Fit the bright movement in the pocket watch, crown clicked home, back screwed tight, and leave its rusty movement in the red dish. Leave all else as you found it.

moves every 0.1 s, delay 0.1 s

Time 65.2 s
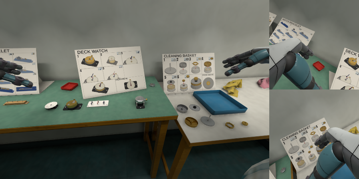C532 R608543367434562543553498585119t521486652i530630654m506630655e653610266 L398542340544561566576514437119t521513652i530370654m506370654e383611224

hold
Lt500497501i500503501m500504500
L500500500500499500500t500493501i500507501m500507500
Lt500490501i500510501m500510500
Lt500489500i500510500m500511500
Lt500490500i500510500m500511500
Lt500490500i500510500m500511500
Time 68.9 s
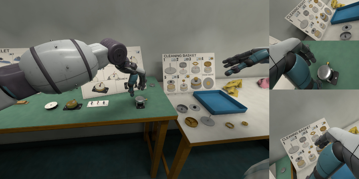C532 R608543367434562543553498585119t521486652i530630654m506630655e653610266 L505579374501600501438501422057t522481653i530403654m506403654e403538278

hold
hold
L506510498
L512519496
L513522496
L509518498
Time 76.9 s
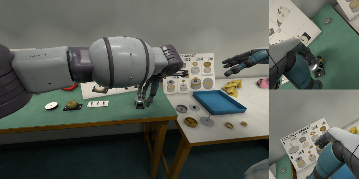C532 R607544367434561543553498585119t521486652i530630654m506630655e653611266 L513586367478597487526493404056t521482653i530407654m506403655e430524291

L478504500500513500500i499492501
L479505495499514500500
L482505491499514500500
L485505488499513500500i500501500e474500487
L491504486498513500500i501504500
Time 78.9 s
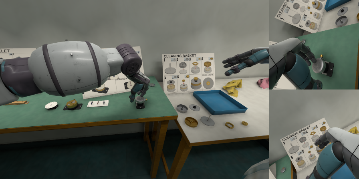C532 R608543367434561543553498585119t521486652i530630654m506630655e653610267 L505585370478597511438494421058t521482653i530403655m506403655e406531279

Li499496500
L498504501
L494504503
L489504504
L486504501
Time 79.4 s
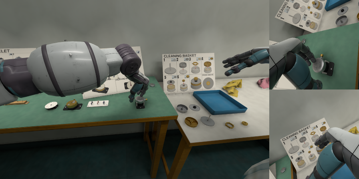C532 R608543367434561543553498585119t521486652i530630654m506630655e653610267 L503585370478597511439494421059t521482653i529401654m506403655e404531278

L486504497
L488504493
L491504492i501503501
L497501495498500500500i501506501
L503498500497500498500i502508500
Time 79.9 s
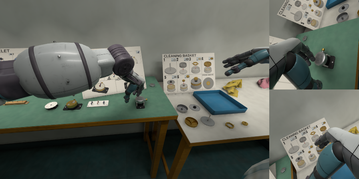C532 R608543367434561543553498585119t521486652i530630654m506630655e653610267 L498585368478597511439495421062t521482653i529395655m506403655e400532275

L510500504496500494500i502508500e505504504
L516502507495500491500i501503499
L518503509495501489500
L519504510496501489500i499499500
L515506508497500491500
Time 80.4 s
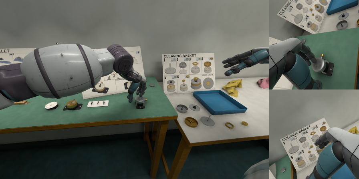C532 R608543367434562543553498585119t521486652i530630654m506630655e653610266 L505586371492600504437498422058t521482653i531404654m506403655e403539278

L510508505498500493500
L506509503499500496500
L502509501
L500506500
hold
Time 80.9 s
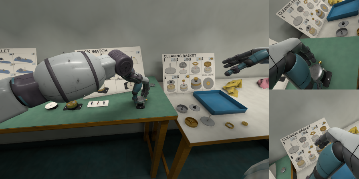C532 R608543367434562543553498585119t521486652i530630654m506630655e653610266 L509590373500600501438501422058t521482653i530403655m506403655e405544279

hold
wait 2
L500499500
L501495499501500503500
L502489497502500507500e505479503
L500487495504500511500e506471503
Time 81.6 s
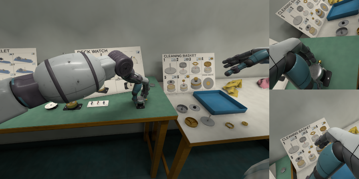C532 R608543367434562543553498585119t521486652i530630654m506630655e653610266 L510589372498600502437500422058t521482653i530403655m506403655e406540280

L497489493505500513500e506471502
L493494491505499512500e502476499
L491498491504499510500
L492503493502500506500
L496504498
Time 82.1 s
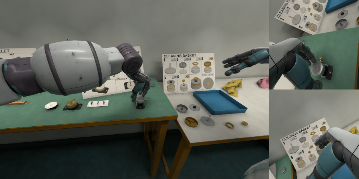C532 R608543367434561543553498585119t521486652i530630654m506630655e653610267 L506585369478597509439494421058t521482653i530403655m506403655e406529279

L493505503
L489505507
L485505505
L484505502i500504499
L489504500i501506499
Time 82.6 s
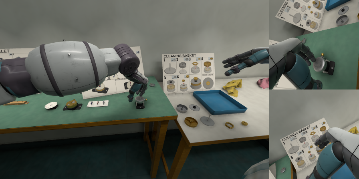C532 R608543367434561543553498585119t521486652i530630654m506630655e653610267 L501585370478597511439495421060t521482653i529398655m506403655e403531277

Li501507499
Li501507500
L500504499
L499504498499500501500i501506500
L497504497i501506500
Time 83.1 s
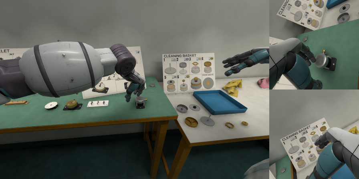C532 R608543367434561543553498585119t521486652i530630654m506630655e653610267 L499585370478597511439495421059t521482653i529401654m506403655e402531277

L495503496i501507500
L498501497498501500500
L503498500497501498500
L510499504497500494500i501502500
L514501506496500491500i500498500e504510504
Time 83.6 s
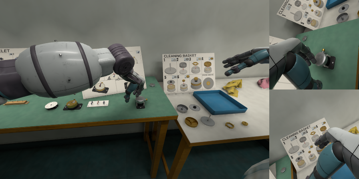C532 R608543367434561543553498585119t521486652i530630654m506630655e653610267 L499585369480598509439494421056t521482653i530408654m506403655e402533277

L516503506495501489500i500496500
L516503507495501489500i499495500
L514506506496500490500
L510508504498500493500
L506510502499500496500
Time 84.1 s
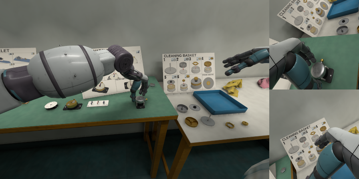C532 R608543367434562543553498585119t521486652i530630654m506630655e653610267 L508587372498600501438500422058t521482653i530403654m506403655e404541279

L502509501500500498500
L500507500
hold
hold
hold
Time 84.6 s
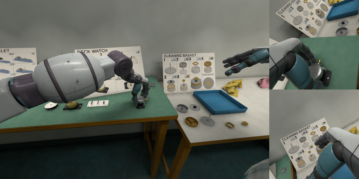C532 R608543367434561543553498585119t521486652i530630654m506630655e653610267 L509590372501600501437501422058t521482653i529403654m506403655e404543279

hold
L501499500500500501500
L502494499501500504500
L503490498502500507500
L500488496504500511500e507472503
L496490493505499513500
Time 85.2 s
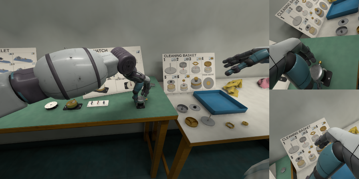C532 R608543367434562543553498585119t521486652i530630654m506630655e653610266 L509587372491600504438497422058t521482653i529403654m506403655e406536280

L493493491505499512500
L491498490504500509500
L493502494502500506500
L496505498
L494505503
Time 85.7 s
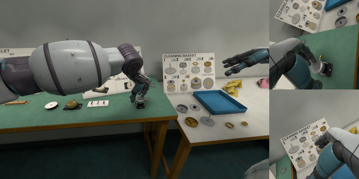C532 R608543367434561543553498585119t521486652i530630654m506630655e653610267 L506585369477597510439494421058t521482653i529402654m506403655e406529279

L489504506
L486504506
L485505502i500503500
L486505497e490499493
L487504493i501505501e489497492
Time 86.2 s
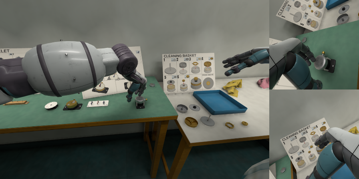C532 R608543367434561543553498585119t521486652i530630654m506630655e653610267 L500585370478597511439495421060t521482653i529398654m506403655e402530277

L490504489i501507500
L495504487i501508500
L500505486i502509500
L504504486i502506500
L508504489
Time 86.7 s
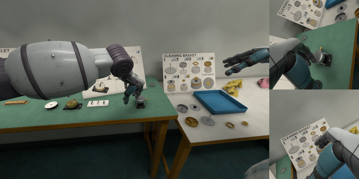C532 R608543367434561543553498585119t521486652i530630654m506630655e653610267 L498585364478597511439495421058t521482653i530404655m506403655e398529274

L510504492
L508503495
Li501499500
Li500497500
Li500496500
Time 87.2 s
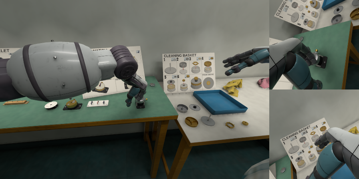C532 R608543367434561543553498585119t521486652i530630654m506630655e653610267 L501586361477597510439493421056t521482653i531408654m506403655e400529275

L501501501500500500500i500496500
L504501501i500495500
L508500502i500494501
L507497504499500499500i499493501
L505495507499500497500i499492501
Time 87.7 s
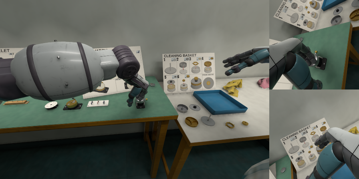C532 R608543367434561543553498585119t521486652i530630654m506630655e653610267 L503585362478597509439493421057t521482653i530405655m506403655e401529276

L505498511498500494500i499493500e502506502
L507501515496500491500i500499500e504511504
L508503519496501489500i500502500
L509505520496501488500i500503500
L507506517497500490500
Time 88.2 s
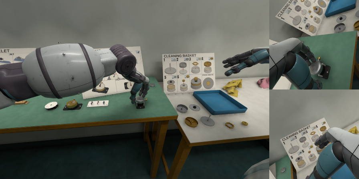C532 R608543367434562543553498585119t521486652i530630654m506630655e653610267 L508586370494600503437498422059t521482653i530402655m506403655e403537278

L505508511497500493500
L503509505499500496500i500501500
L501509502
L500506500
hold
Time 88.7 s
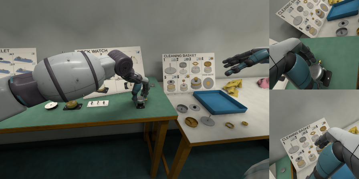C532 R608543367434562543553498585119t521486652i530630654m506630655e653610267 L509590373500600501437501422058t521482653i530403655m506403655e404543279

hold
L501501500t500498500i500502500m500502500
L501501501t500495500i500505500m500506500
Li500505500
Lt500495500i500506500m500506500
Lt500501500i500506500m499506500
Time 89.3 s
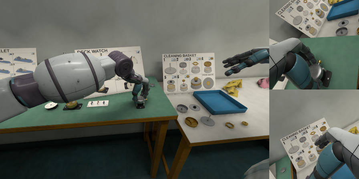C532 R608543367434561543553498585119t521486652i530630654m506630655e653610266 L509590373500600501437501422049t522478653i530407655m506408655e405543279

Lt500501500i500506500m499506500
Lt500496499i500502499m500501499
L500500500500498500500t500489499i500504499m500501499
L500500499500485500500t501484497i500507498m501502498e500499500
L500499500500471500500t501484498m500504499
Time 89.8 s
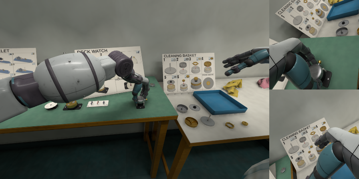C532 R608543367434562543553498585119t521486652i530630654m506630655e653610266 L509590373500600501440501420046t521477653i530410655m506411655e405543279

L501499501500463500500i500510498m500506498
L502499501500459500500
L501501501500456500500e525485514
L501500501500453501500
L501499501500448501500e545486522
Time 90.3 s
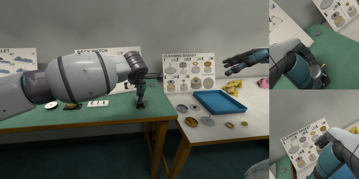C532 R608543367434562543553498585119t521486652i530630654m506630655e653610266 L510590373501600500509500400045t521476653i530411654m505411654e415537285

L501500501500445501500
L501500501500444502500e558494523
L501500500499456502500e549492517
L502499500499478503500
L501498500500494502500
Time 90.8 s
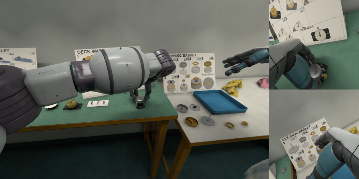C532 R608543367434562543553498585119t521486652i530630654m506630655e653610266 L509590374501600501582500443044t520476653i530411654m505411654e436534294

L500498500500499501500
L500497500
L500497500e500490499
L500495500e500483498
L499491500e501481498
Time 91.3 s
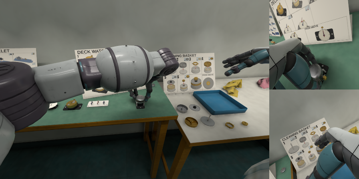C532 R608543367434562543553498585119t521486652i530630654m506630655e653610266 L510588374499600501583501444045t521476653i530411654m505411654e437530294

L500491500e502487499
Le502494500
L500499500
hold
hold
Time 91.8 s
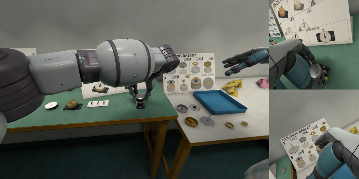C532 R608543367434562543553498585119t521486652i530630654m506630655e653610266 L510586374499600500583501444045t521476653i530411654m505411654e438526293

Rm500499500
Ri497500500m500482500
Ri494500500m500450485
Ri493500499m502433457
Ri495500499m503447443
Rm503475456
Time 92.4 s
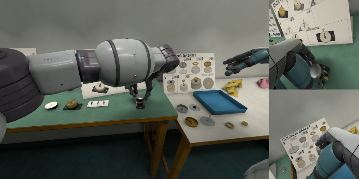C532 R608543367434561543553498585091t521486652i523629653m507568626e653610266 L510586374499600500583501444045t521476653i530411654m505411654e438526293

hold
Rm500499493
Rm500500498
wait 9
Lt502485497i499510498m501505499
hold
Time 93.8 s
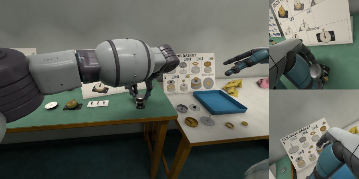C532 R608543367434561543553498585085t521486652i522629653m509554593e653610266 L510586374499600500583501444045t521476653i530411654m506411654e438526293

hold
Rt500501500i499495501 L492490498503501500500
R500500500500499500500t500504501i499489502 L481481495506501500500
Rt500507501i500486502 L466478490511502499500
Rt500509501i500487501 L455483487514503499500e446489476
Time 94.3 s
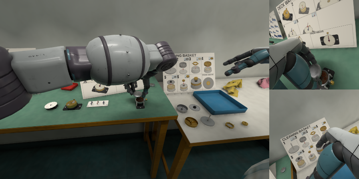C532 R608543367433561543552498585076t522490653i521619654m509554593e653610266 L502580372500600510582506443045t522476653i529411654m506411654e427523289

Rt500510500i500489500 L449486487515503500500e441490470
Rt500510500i500489499 L448487487514503500500e443494467
Rt500511500i500489494 L448489487511503501500e447495466
Rt499511500i501489488 L448491487509503502500e452495465
Rt500510498i503491484 L448494488506503502500e456496464
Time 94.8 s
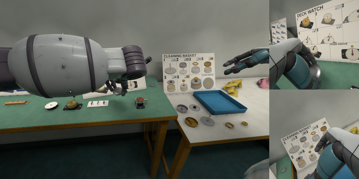C532 R608543367433561543552498585049t521507653i522599648m509554593e653610267 L475573366499594533578521441045t522476653i529411654m506411654e398519272

Rt501510492i503492487 L447495489503503503500e459496463
Rt502511485i502491493 L447497489501502504500e462498463
Rt502510482i501490497 L447497489499502504500e467498464
Rt501509487i500494499 L447498489499502504500e468498462
Rt501509494i501495500 L447496489499503504500e470496460
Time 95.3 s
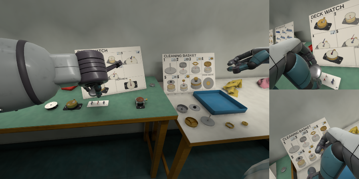C532 R608543367434561543552498585025t524524634i525585635m509554593e653610266 L446571360495593535574527438045t522476653i529411654m506411654e379518251

Rt500510499 L447497488499503504500e473497460
L447495489499502504500e474500460
Rt500501500i500498500 L448494489499502504500e477499460
Rt500498499i500496498m500500498 L449492489499503504500e479497459
Rt500498500i499500500m499500500 L453495489499503504500e482501463
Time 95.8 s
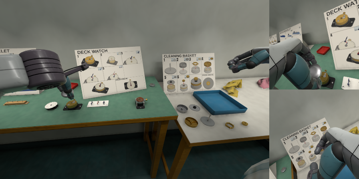C532 R608543367434561543552498585015t524531633i526581635m509554593e653610267 L418569353490594534568531434045t522476653i529411654m506411654e366517230

Rt500503500i500501500m500500501 L458492491500502504500e486500468
Rt500503500i500499500m500499500 L467495493500501503500e490502476
Rt501506498i501494498m500500496 L476497495499501502500e493500482
Rt500501500i500501500m500501500 L487498498
Rm500500501
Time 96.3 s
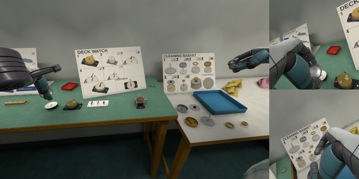C532 R608543367434561543552498585010t524536632i526578634m508554590e653610266 L402566350487593533565534432045t522476653i529411654m506411654e361517218

L500501500
Rm500500501
hold
R499500500
R497501502500499500500
R494502504e499501505
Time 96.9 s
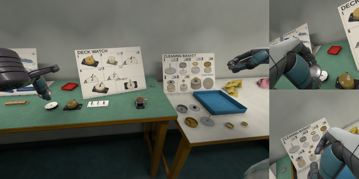C532 R607544367433562542552498585013t524534633i526582635m508554593e653610267 L402566350486593533565534432045t522476653i529411654m506411654e361517218

R490502505499498500500e498502509
R486503506499497500500e496501512
R483504508499497500500e496501512
R480505509499496500500e495501514
R476505510499496499500e494501517
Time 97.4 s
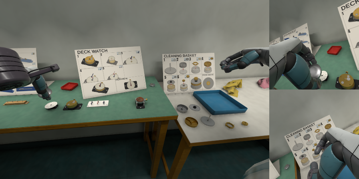C532 R599545371431562538547499588013t524534633i526582635m508554593e651610273 L402566350486593533565534432045t522476653i529411654m506411654e361517218

R472505510499495499500e493501519
R469506511499494499500e492500520
R466506511498494499500e492499522
R463506510498494499500e491498524
R461505510499493498500e490498525
